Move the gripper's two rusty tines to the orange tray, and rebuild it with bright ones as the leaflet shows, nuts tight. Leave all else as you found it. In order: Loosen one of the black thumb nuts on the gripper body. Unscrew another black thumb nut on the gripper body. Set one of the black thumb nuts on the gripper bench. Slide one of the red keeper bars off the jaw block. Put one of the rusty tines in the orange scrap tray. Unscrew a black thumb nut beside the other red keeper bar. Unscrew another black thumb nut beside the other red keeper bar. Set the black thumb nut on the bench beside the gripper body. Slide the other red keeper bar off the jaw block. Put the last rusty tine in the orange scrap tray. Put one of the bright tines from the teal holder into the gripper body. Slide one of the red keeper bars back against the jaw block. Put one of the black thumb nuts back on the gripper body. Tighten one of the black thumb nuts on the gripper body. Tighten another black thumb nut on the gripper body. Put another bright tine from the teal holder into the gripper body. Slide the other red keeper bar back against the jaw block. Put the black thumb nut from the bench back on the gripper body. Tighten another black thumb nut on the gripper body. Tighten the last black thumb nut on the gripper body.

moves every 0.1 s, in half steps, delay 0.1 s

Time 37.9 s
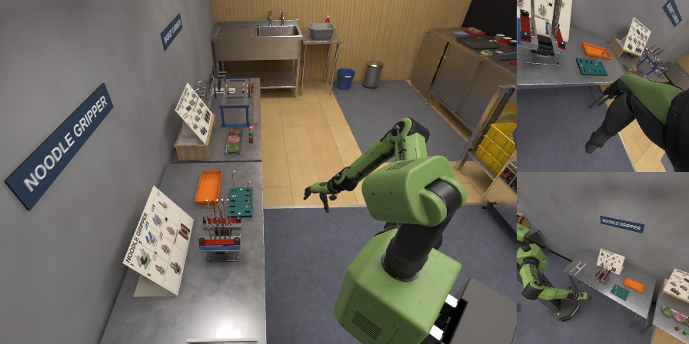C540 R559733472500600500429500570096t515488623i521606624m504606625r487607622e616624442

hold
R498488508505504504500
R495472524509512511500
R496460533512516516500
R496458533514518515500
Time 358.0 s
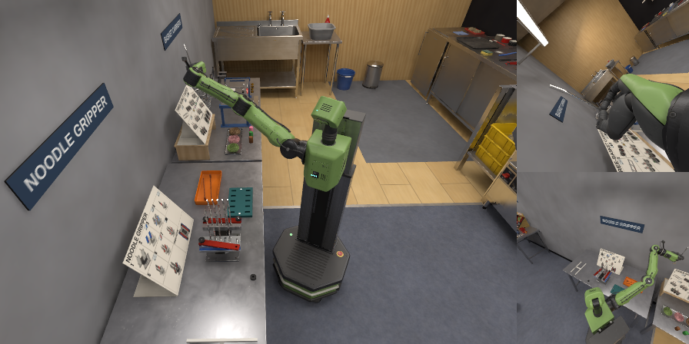C540 R399634616431519570571500570000t518538606i520553608m507545564r489543556e471671580

R499498491 B531502570
R500498493500500500500 B534503577
B537503583
R502498496 B539504585
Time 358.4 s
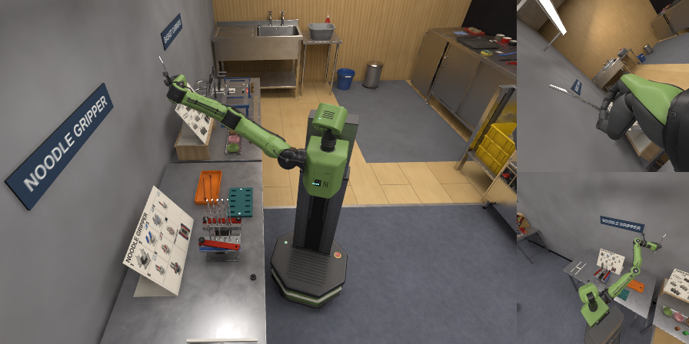C540 R383634570420519556557500582000t518538606i520553608m507545564r489543556e460671545

B539504585
B537504582
B534503575
B531503566
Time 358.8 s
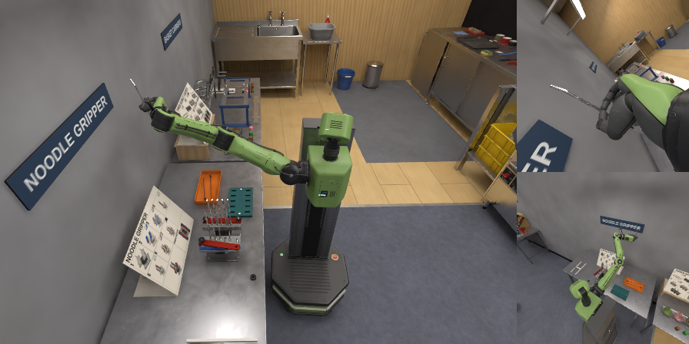C540 R376634509409519537537500593000t518538606i520553608m507545564r489543556e456671502

B527503556
R501498506 B522502545
B516502531
B510501518
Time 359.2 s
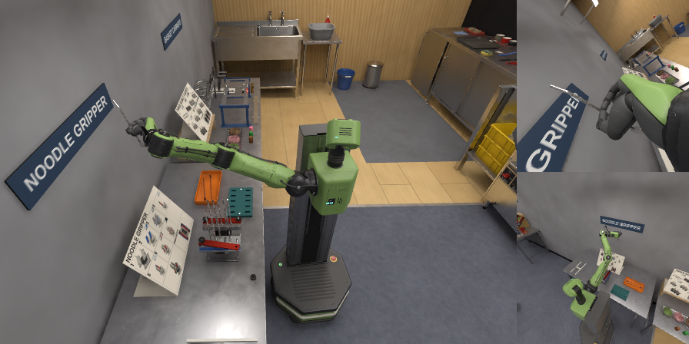C540 R379634470405519523524500597000t518538606i520553608m507545564r489543556e458671477

R499498510
R498498508 B504501499
B508501498
B515501497
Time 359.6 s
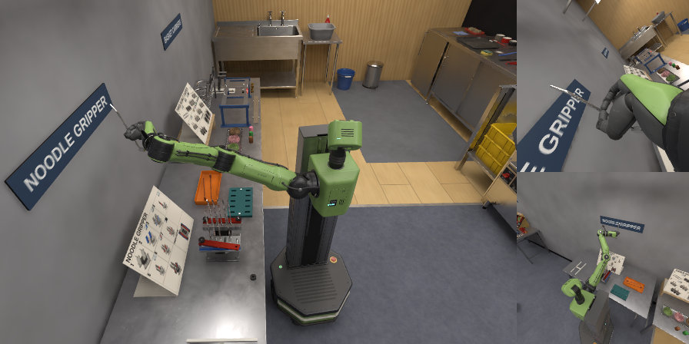C540 R378634469404519523523500597000t518538606i520553608m507545564r489543556e459671473

B520501496
B526501494
R502500499t501503500 B531501492
B536501490
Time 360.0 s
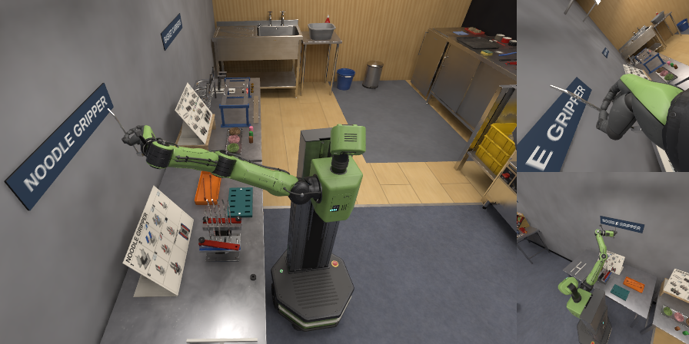C540 R380634458405519523524500597000t518538606i520553608m507545564r489543556e460671463

B541500488
B546500487
B550500487
B554500487
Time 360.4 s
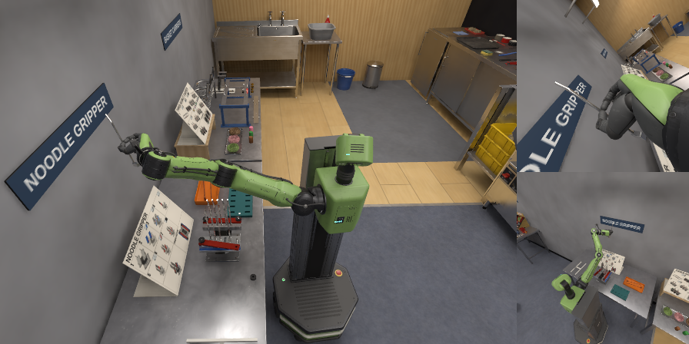C540 R382634443405519525526500597000t518537607i520553608m507545564r489543556e462671448

B558499486
B562499485
B566499486
B569499486
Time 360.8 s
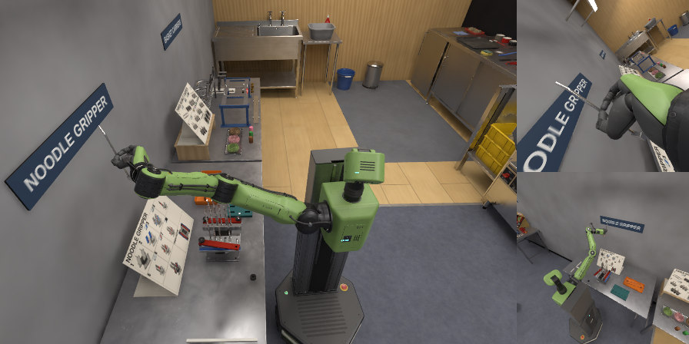C540 R384634427406519528528500596000t518537607i520553608m507545564r489543556e464671426

Rt500504497i500496497 B571498485
B573498485
B575498487
B577498489
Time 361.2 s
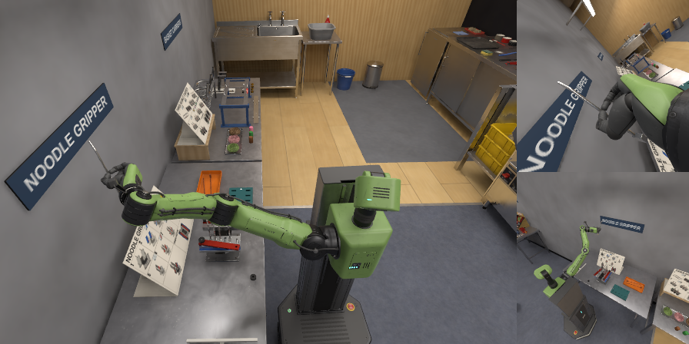C540 R385634405407519531532500595000t518537607i519553608m507545564r489543556e466671401

B579498488
B580498489
B579498489
B579499489
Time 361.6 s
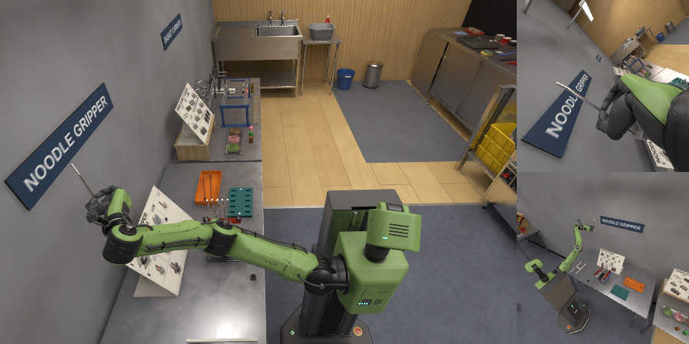C540 R386634379408519535536500593000t518537606i519553608m507545564r489543556e466671373

B579499490
B578499489
B577499488
B575499489
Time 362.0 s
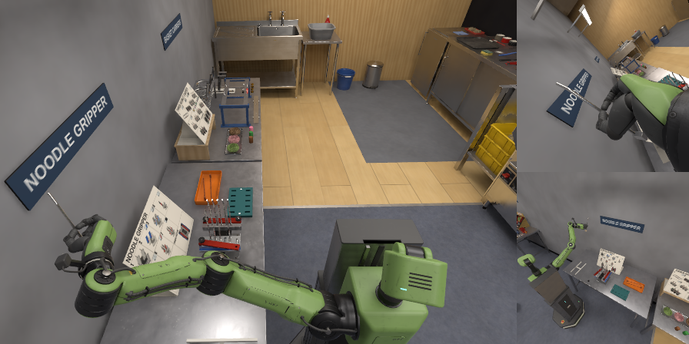C540 R385634350410519538539500592000t518537606i519553608m507545564r489543556e466671345

B573499489
B571499489
B569499490
B565499491
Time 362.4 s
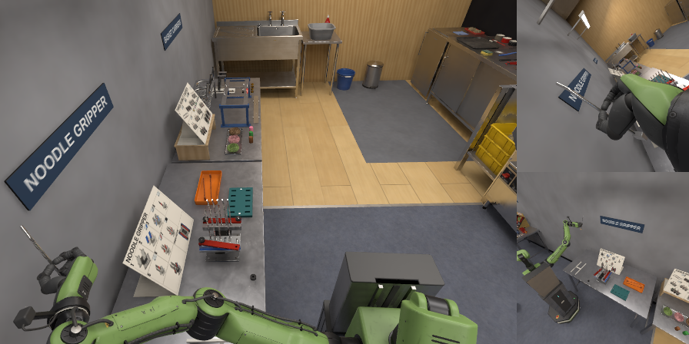C540 R384634328411519541542500591000t518537606i519553608m507545564r489543556e464671319

B562499491
B558499492
B554499492
B549499494
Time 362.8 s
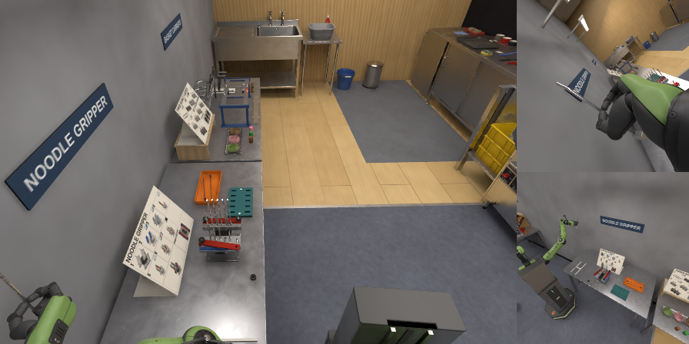C540 R383634310412519544544500590000t518537606i519553608m507545564r489543556e463671298

B545499494
B541499495
B536500496
B531500497
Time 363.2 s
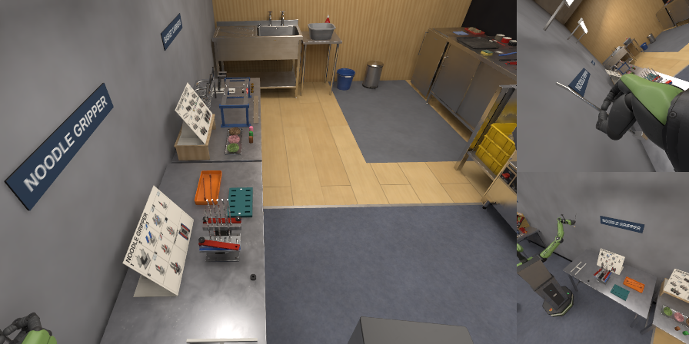C540 R382634298413519545546500589000t518537606i519553608m507545564r489543556e461671283

B525500497
B520500496
B514500497
B509500497
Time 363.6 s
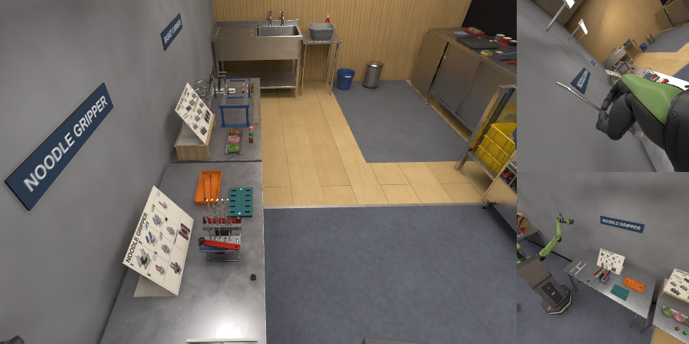C540 R381634290413519545546500589000t518537606i519553608m507545564r489543556e460671275

hold
hold
hold
hold
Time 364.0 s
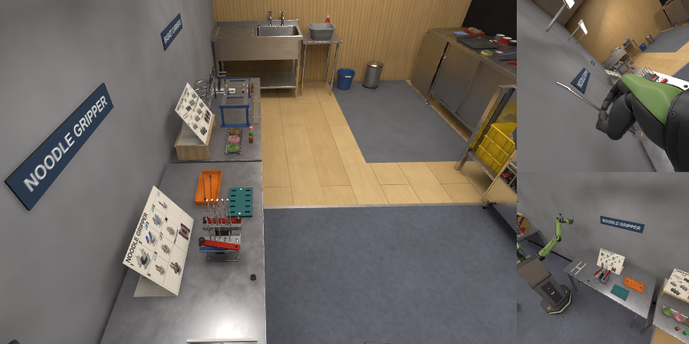C540 R381634291413519546546500589000t518537606i519553608m507545564r489543556e460671275

hold
hold
Ri501497499 B500500498
B500500491
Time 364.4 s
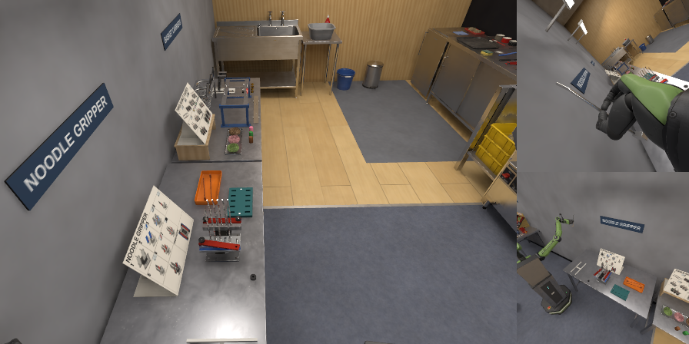C540 R381634291413519546547500588000t518537606i519553608m507545564r489543556e460671275

B499500481
B499500470
R501498506t501505498i500496498 B499500460
B499500451
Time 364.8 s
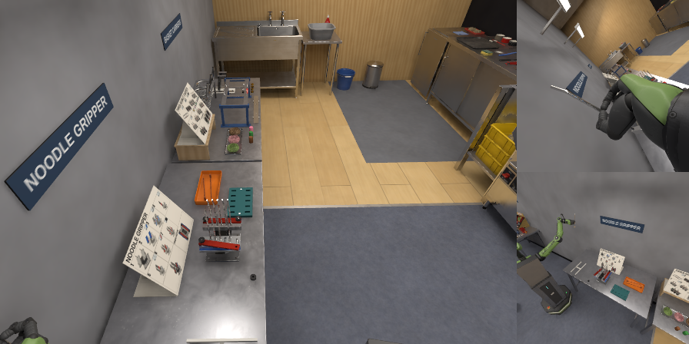C540 R384633310418519554555500584000t517538606i519553608m507545564r489543556e461671284

B499500443
R501500502 B498500436
R502500503 B498500429
B498500424
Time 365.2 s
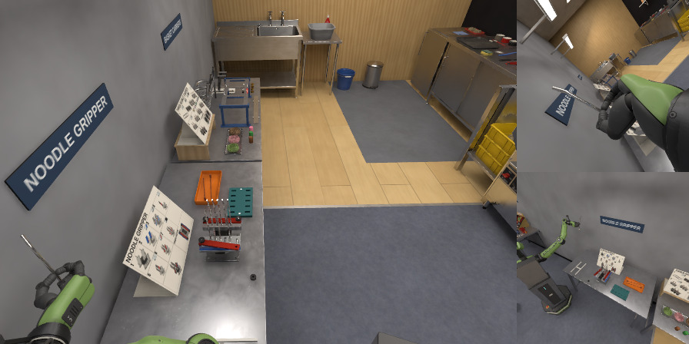C540 R395634346429519568569500572000t518538606i519553608m507545564r489543556e466671306

B498500420
B497500417
B497500415
R503498501 B498500413
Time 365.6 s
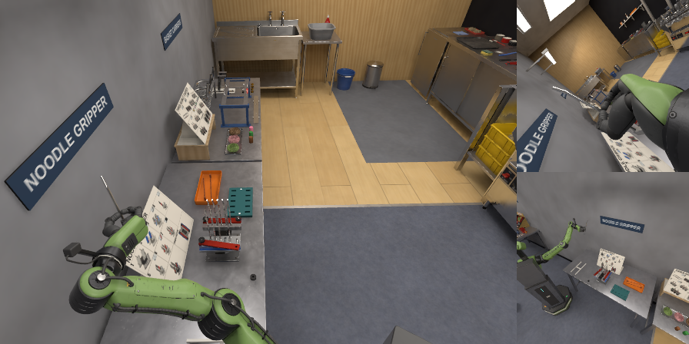C540 R419634388447519583584500554000t518538606i519553608m507545564r489543556e478671332

B498500413
B497500415
B497500418
B498500422
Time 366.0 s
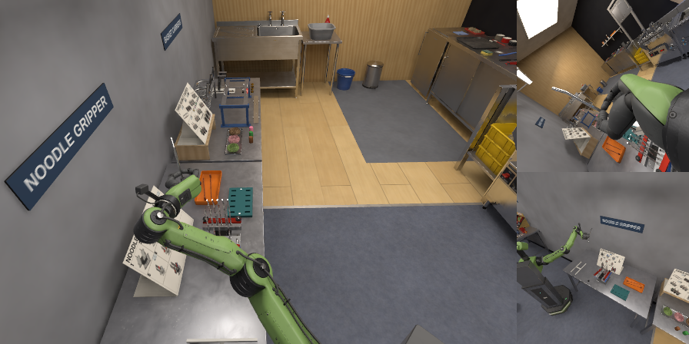C540 R452633424468519593595500532000t518538607i519553608m507545564r489543556e496671355

B498500427
B498500434
B498500441
R501500497 B499500449
